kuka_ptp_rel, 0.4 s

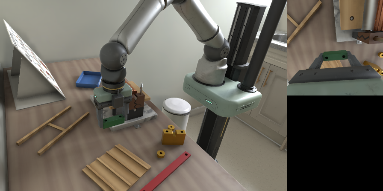R joints 4 45 26 83 -22 56 -63, 625 126 80, 0 0 -100, -100 1 0, 75. Torso joints 499. Base. Camera 851 637 506, -48 -72 -50, -86 51 8

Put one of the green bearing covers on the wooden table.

PTP_REL {A1 -1.20, A2 4.73, A3 -1.78, A4 0.10, A5 -1.70, A6 -4.80, A7 1.06}
GRIP(65.3)
